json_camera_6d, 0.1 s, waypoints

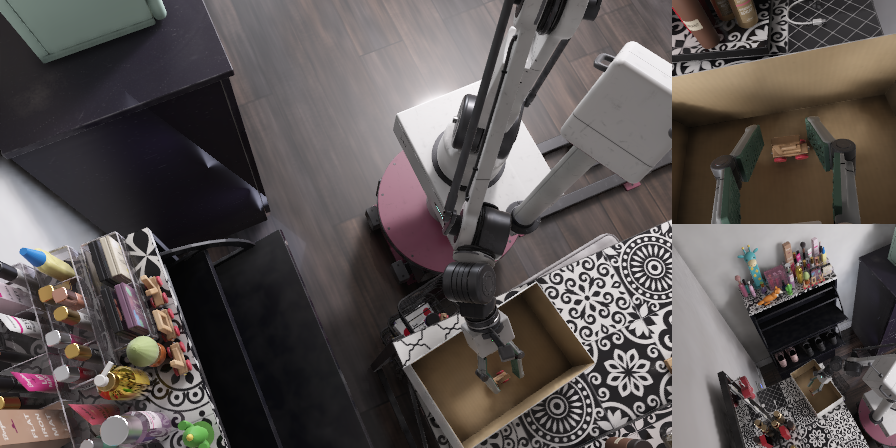R 337 307 1214, 39 81 44, -86 49 -15, 46. Camera 2118, 0 -29 -96
{"arm": {"position": [0.337, 0.307, 1.214], "rotation": [0.337, 0.322, -0.885, -0.859, 0.490, -0.148], "gripper": 0.046}}

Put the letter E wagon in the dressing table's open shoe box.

{"arm": {"position": [0.331, 0.289, 1.164], "rotation": [0.337, 0.314, -0.888, -0.859, 0.489, -0.153], "gripper": 0.046}}
